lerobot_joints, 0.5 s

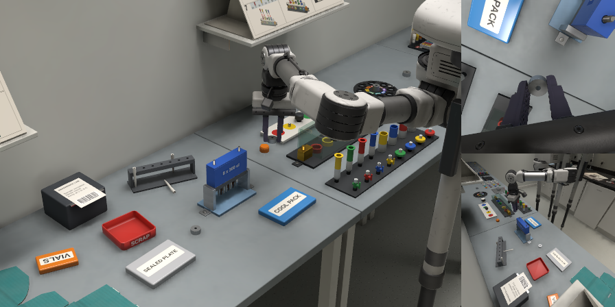R joints -88 103 87 122 -101 -87 -165, 605 180 140, 0 3 -100, 76 65 2, 24. Torso joints 669. Base. Camera -413 1424 1038, 59 -63 -51, -73 -68 0
{"j1.pos": -87.8, "j2.pos": 102.5, "j3.pos": 86.6, "j4.pos": 122.3, "j5.pos": -101.1, "j6.pos": -87.0, "j7.pos": -165.1, "grip.pos": 22, "t1.pos": 669.5, "forward.pos": 0.0, "left.pos": 0.0, "turn_left.pos": 0.0}

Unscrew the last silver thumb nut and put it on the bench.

{"j1.pos": -86.5, "j2.pos": 94.8, "j3.pos": 99.9, "j4.pos": 123.6, "j5.pos": -87.9, "j6.pos": -79.2, "j7.pos": -156.1, "grip.pos": 13, "t1.pos": 669.4, "forward.pos": 0.0, "left.pos": 0.0, "turn_left.pos": 0.0}
